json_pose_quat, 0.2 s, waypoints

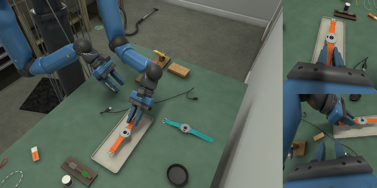R 420 64 117, 64 33 -69, 45 -89 0, 32. L 581 19 58, 26 -69 -68, -94 -35 0, 21. Base. Camera 989 -246 765, -54 41 -74, 61 80 0
{"right": {"position": [0.420, 0.064, 0.117], "rotation": [0.090, -0.895, -0.215, -0.381], "gripper": 0.032}, "left": {"position": [0.581, 0.019, 0.058], "rotation": [0.228, 0.754, -0.520, 0.330], "gripper": 0.021}, "base": [0.000, 0.000, 0.000]}

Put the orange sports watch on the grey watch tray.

{"right": {"rotation": [0.091, -0.894, -0.215, -0.381]}, "left": {"position": [0.581, 0.014, 0.045], "rotation": [0.227, 0.753, -0.521, 0.332], "gripper": 0.015}}
